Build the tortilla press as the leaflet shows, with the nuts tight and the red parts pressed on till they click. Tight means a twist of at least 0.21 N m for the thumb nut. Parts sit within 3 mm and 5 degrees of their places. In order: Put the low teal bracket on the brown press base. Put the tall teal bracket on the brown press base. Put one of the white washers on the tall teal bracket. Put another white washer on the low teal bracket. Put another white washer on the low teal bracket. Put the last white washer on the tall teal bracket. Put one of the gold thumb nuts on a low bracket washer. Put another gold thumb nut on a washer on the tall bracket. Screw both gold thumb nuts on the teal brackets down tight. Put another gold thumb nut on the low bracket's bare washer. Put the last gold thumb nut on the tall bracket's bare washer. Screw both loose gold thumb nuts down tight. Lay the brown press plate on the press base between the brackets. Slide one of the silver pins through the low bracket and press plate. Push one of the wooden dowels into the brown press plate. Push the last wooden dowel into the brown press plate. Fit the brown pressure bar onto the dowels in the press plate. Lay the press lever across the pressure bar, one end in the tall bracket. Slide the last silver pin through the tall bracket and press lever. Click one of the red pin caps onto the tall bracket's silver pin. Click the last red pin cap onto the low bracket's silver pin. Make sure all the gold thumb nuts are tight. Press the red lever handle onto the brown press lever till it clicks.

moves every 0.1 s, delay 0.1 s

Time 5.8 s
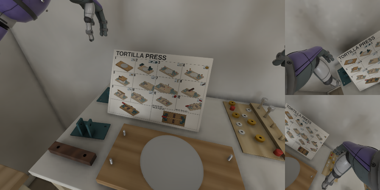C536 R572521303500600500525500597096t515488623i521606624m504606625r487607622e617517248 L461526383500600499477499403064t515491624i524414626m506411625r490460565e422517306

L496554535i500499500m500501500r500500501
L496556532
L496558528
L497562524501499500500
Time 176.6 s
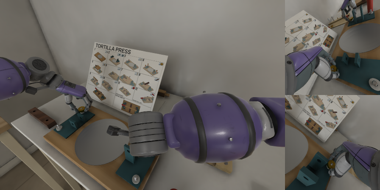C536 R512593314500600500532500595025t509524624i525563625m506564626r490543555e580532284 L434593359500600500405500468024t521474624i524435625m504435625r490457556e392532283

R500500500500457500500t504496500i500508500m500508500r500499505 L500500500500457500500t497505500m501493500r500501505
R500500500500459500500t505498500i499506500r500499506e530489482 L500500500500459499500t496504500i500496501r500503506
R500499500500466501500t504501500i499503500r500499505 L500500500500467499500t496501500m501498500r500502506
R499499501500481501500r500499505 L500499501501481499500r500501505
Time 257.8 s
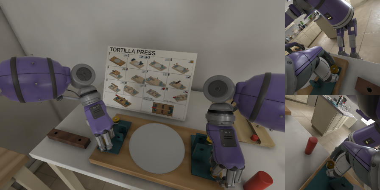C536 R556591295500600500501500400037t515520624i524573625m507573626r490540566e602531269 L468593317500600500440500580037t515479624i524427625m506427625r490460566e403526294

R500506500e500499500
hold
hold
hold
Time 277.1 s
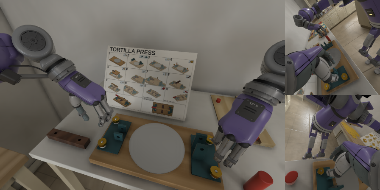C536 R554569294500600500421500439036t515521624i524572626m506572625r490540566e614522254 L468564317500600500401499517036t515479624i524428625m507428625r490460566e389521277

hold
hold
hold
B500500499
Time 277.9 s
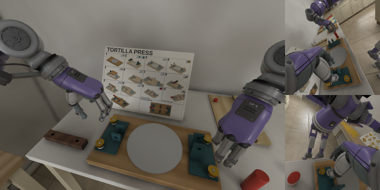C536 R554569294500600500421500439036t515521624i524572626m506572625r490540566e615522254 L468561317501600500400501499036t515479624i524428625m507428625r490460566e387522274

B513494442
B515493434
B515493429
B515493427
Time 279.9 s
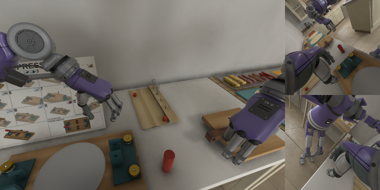C536 R565567295500600500408500461036t515521624i524572626m506572625r490540566e620523244 L479563318500600500400500496058t515489624i524416625m507416625r490460566e392519282

R543493502500536500500e516499455 L558511506500496500500t500518500i500483500m500482500e536484538
R543492501500536500500e512499456 L560511506500495500500t500517499i500484499m500483500e542482537
R544492501500536500500e509501459 L561510506501495499500e548485535
R543493502501536500500 L562511506501495499500e552488532
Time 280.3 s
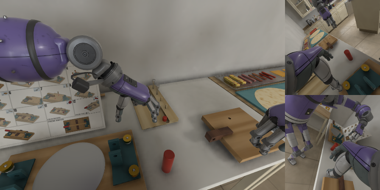C536 R581564295500600500400500509036t515521624i524572626m506572625r490540566e625523229 L502567321499600499400499491096t515509624i524397625m507397626r490460566e405513295

R538494502501530500500 L561511507501495500500e555490528
R531494501500522500500 L561511507501495500500e558494524
R519496501500513499500 L563512507500495499500e560495519
L563511508500495499500
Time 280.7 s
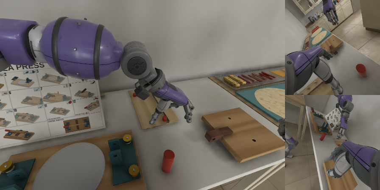C536 R597561296500600500412500548036t515521624i524572626m506572625r490540566e626524216 L528572323499600500401499484096t515512623i524394624m507394625r490460566e429509307

R500500500500500500500 L561511508501495499500
L562511507501495499500e563507505
L561511507501495500500e562509500
L557510507501496500500e557510496
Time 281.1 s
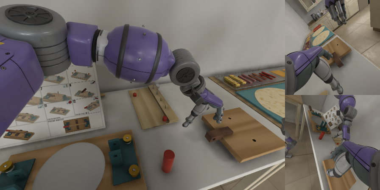C536 R597561296500600500413500549036t515521624i524572626m506572625r490540566e626524215 L555577326499600499403499477096t515512623i524394624m507394625r490460566e457511312

L548509506501496499500
R500500500 L534506505
L518503504
hold
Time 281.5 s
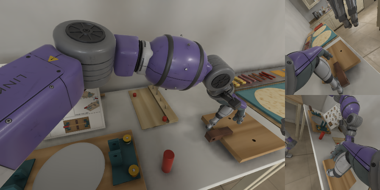C536 R597561296500600500413500549036t515521624i524572626m506572625r490540566e626524215 L574581328500600499404499473096t515512623i524394624m507394625r490460566e478516310

L500500501
hold
hold
hold
L499507500
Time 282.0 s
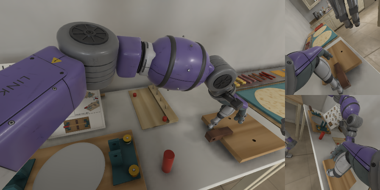C536 R597561296500600500413500549036t515521624i524572626m506572625r490540566e626524215 L574581328500600500404500473096t515512623i524394624m507394625r490460566e479516310

L499515499
L499518498
L499516498500499500500
L499514499
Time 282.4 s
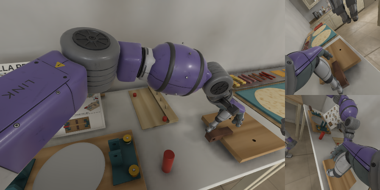C536 R597561296500600500413500549036t515521624i524572626m506572625r490540566e626524215 L574586328500600500404500473096t515512623i524394624m507394625r490460566e479519310

L499512499e501504500
L499509500e502502500
L500507500e501500499
Le502502500
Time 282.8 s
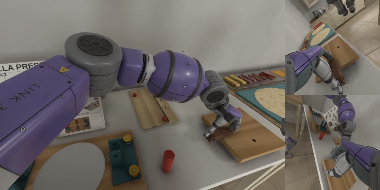C536 R597561296500600500413500549036t515521624i524572626m506572625r490540566e626524215 L573591328500600500404500472096t515512623i524394624m507394625r490460566e480521310

hold
hold
hold
Lt500498501i500507501m500502500
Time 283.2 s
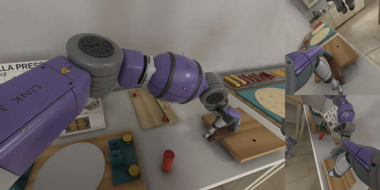C536 R597561296500600500413500549036t515521624i524572626m506572625r490540566e626524215 L573592328500600500404500472096t515512623i524394624m507394625r490460566e480521310

Lt500496501i500509501m500505500
Lt500495501i500508501
Lt500494501i500501500m500505500
Lt500499501m500505500
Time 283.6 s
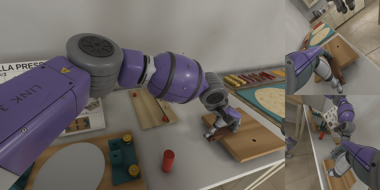C536 R597561296500600500413500549036t515521624i524572626m506572625r490540566e626524215 L573592328500600500404500472095t515510624i524401625m507398625r490460566e480521310

Lm500505500
Lt501492502i499507501
Lt501471504i499517502m499513500r500500498
Lt502451500i498526501m499522498r500500497
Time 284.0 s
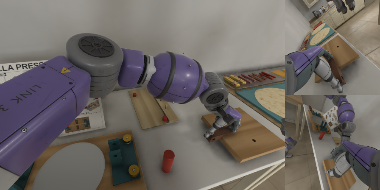C536 R597561296500600500413500549036t515521624i524572626m506572625r490540566e626524215 L573592328500600500404500472093t515509624i524401625m507401625r490460566e480521310

Lt502445498i498528501m499525498
Lt502445496i498529500m500526497r500500497
Lr500500497
Lt502446496i499530500m500527497
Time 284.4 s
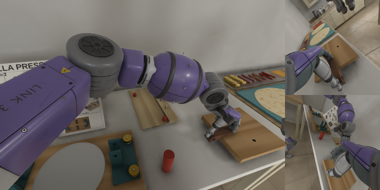C536 R597561296500600500413500549036t515521624i524572626m506572625r490540566e626524215 L573592328500600500404500472088t514505625i523402625m506402625r490460563e480521310

Lr500500497
hold
hold
Lt502447496r500499498e496510502
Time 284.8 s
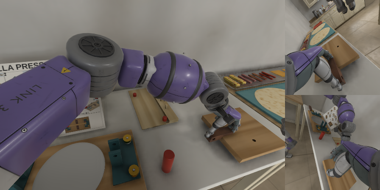C536 R597561296500600500413500549036t515521624i524572626m506572625r490540566e626524215 L573592328500600500404500472088t514505625i524402625m507402625r490460559e480521310

Le493522504
Le493528504
Lr500499499e493528502
Le495528500
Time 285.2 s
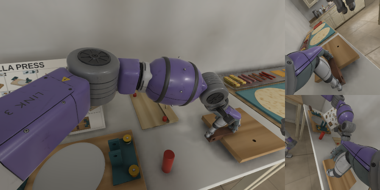C536 R597561296500600500413500549036t515521624i524572626m506572625r490540566e626524215 L573592328500600500404500472088t514505625i524402625m507402625r490459557e478528311

Le498527499
Lt503447496r500499499e498523498
hold
hold
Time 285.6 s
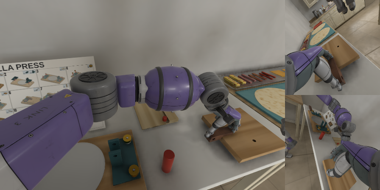C536 R597561296500600500413500549036t515521624i524572626m506572625r490540566e626524215 L573592328500600500404500472088t514505625i524402625m507402625r490458556e476540311

hold
R500490500 L500495500
R500482500 L499488499
R500487500 L495477499
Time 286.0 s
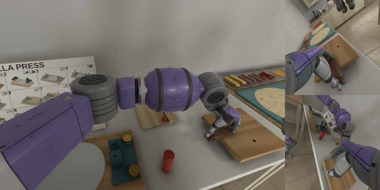C536 R597558296500600500413500549036t515521624i524572626m506572625r490540566e626523216 L573591328499600500404499472088t514505625i524403625m507402625r490457556e476540311

R499495499 L491469498
R499499499 L481463495
L471464493
L464467491
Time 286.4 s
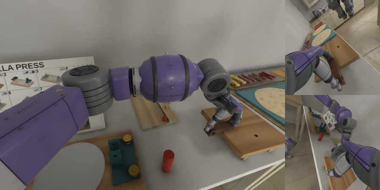C536 R597556296500600500413500549036t515521624i524572626m506572625r490540566e626523216 L568581326498600500404498472088t514505625i524403625m507402625r490457556e471535312

L461472490
L461475490t504447496e458488502
L459477490e457489500
L458479490e456492497
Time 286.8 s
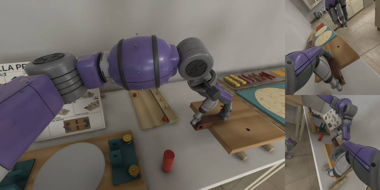C536 R597556296500600500413500549036t515521624i524572626m506572625r490540566e626523216 L550568322499600500404499472088t514505625i524403625m507402625r490457556e451528314

L457481489e457495495
L457482489500501498500e456494492
L455485489e454495489
L456484489e455495486
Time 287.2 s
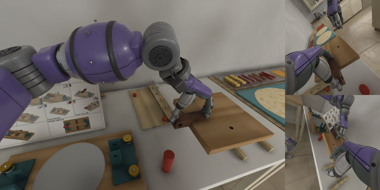C536 R597556296500600500413500549036t515521624i524572626m506572625r490540566e626523216 L534561317499600500404499473088t514506625i524403625m507402625r490457556e437526312

L455486489t505447497i497529500e455498483
L455487489e456500480
L456489489e457500477
L455491489e457501473
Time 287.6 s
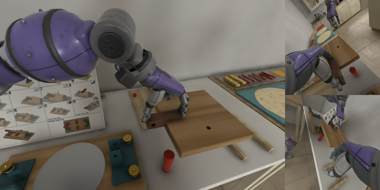C536 R597556296500600500413500549036t515521624i524572626m506572625r490540566e626523216 L514556313499600500404499473088t515506625i524403625m507403625r490457556e419524305

L455491489e458501469
L454492489e457501464
L455494489e461501461
L455495489t502447497e461502456
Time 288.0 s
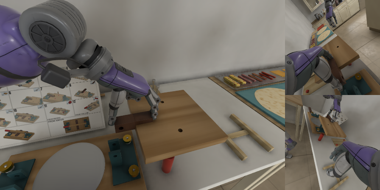C536 R597556296500600500413500549036t515521624i524572626m506572625r490540566e626523216 L495553308499600500404499473088t516506625i523403625m506403625r490457556e401524292

L454496488
L454497488
L454498489
L455500489t501447497i499529500
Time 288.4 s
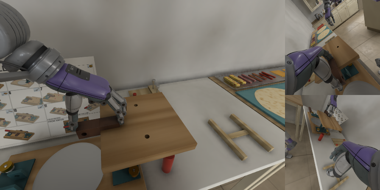C536 R597556296500600500413500549036t515521624i524572626m506572625r490540566e626523216 L475552302499600500404499473088t516506625i523403625m506403626r490457556e386525272

L456502489
L456503489
L455505489e491505445
L456508490e496504449
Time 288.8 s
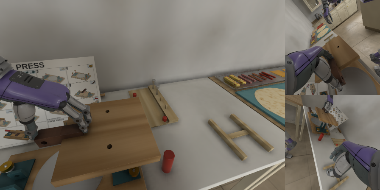C536 R597556296500600500413500549036t515521624i524572626m506572625r490540566e626523216 L455553297499600500404499473088t514506625i524403625m507403626r490457556e378526248

L458512490e500503453
L459517490e503504459
L461521490500501499500e504504463
L467528492e504504468
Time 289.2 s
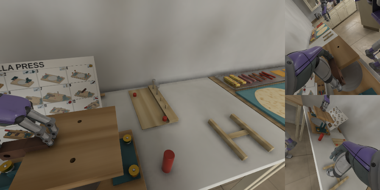C536 R597556296500600500413500549036t515521624i524572626m506572625r490540566e626523216 L434561292499600500404499473088t514506625i524404625m507403625r490457556e378528223

L476534493e504505476
L486535496
L494530498
L498516499
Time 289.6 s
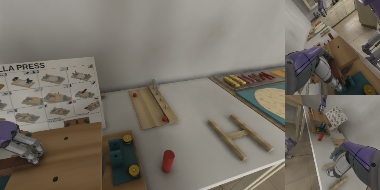C536 R597557296500600500413500549036t515521624i524572626m506572625r490540566e626523216 L425575290499600500403499474088t514506625i524404625m507403625r490457556e379529218

hold
hold
hold
hold
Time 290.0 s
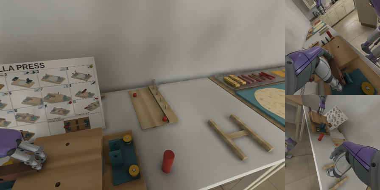C536 R597557296500600500413500549036t515521624i524572626m506572625r490540566e626523216 L424579290498600499404498474088t514506625i524404625m507403625r490457556e379529217

hold
hold
L501497500
Lt504448497m498526498
L501498500
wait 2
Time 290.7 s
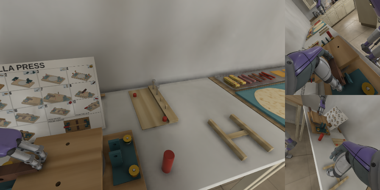C536 R597557296500600500413500549036t515521624i524572626m506572625r490540566e626523216 L425579290498600500404498474088t514506625i524403625m506403626r490457556e379529217

L500500497501499496500
L499503495502497494500
L500503497
L501502499
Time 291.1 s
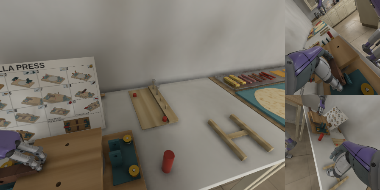C536 R597557296500600500413500549036t515521624i524572626m506572625r490540566e626523216 L424580289501600500404501472088t515506625i524403625m506403626r490457556e380529215

L502501501
L502501501
L502501501
L502501501
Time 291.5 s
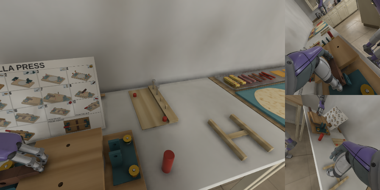C536 R597557296500600500413500549036t515521624i524572626m506572625r490540566e626523216 L425582289502600501404502471088t515506625i524404625m506403626r490457556e380529215

L501501500
L500501499
L500501499
R500500500
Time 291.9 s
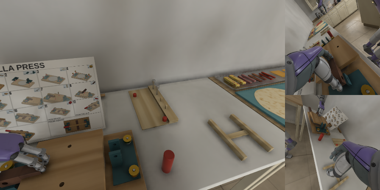C536 R597557296500600500413500549036t515521624i524572626m506572625r490540566e626523216 L425582289502600501404502471088t514506625i524403625m506403626r490457556e379529215

L500501499501500497500
hold
hold
L499497499
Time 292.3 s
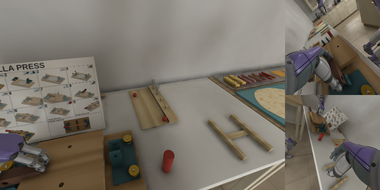C536 R597557296500600500413500549036t515521624i524572626m506572625r490540566e626523216 L425583289502600501404502471088t514506625i524403625m506403626r490457556e379529215

L499493499
L499490499
L499488499
hold
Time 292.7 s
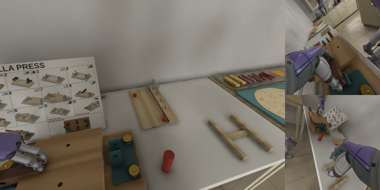C536 R597557296500600500413500549036t515521624i524572626m506572625r490540566e626523216 L425581289502600501404502471088t515506625i524404625m506403626r490457556e380529214

L500496501501500497500t502448497m500526497
hold
hold
hold
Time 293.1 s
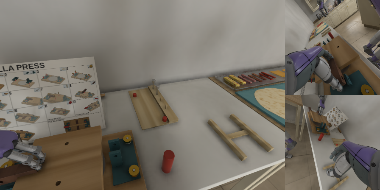C536 R597557296500600500413500549036t515521624i524572626m506572625r490540566e626523216 L425579289503600501404503471088t514506625i524404625m506403626r490457556e380529214

hold
L500500499
L500502499501500499500
L501503500
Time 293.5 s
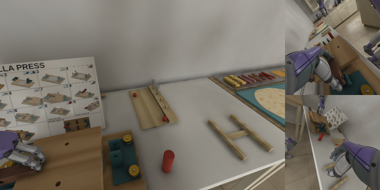C536 R597557296500600500413500549036t515521624i524572626m506572625r490540566e626523216 L425580289503600501404503471088t514506625i524404625m507403626r490457556e380529214

L502502501
L502502501
L502501500
L502501500
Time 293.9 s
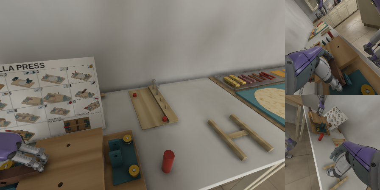C536 R597557296500600500413500549036t515521624i524572626m506572625r490540566e626523216 L425582289502600502404503471088t514506625i524404625m507403626r490457556e380529214

L502501501
L501501501
L500501500e501504500
L500500499e501503498
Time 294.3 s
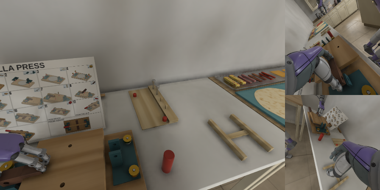C536 R597557296500600500413500549036t515521624i524572626m506572625r490540566e626523216 L426583289502600502404503471088t514506625i524404625m507403626r490457556e379529215

L500499499e501503498
Le501503499
hold
L500499500
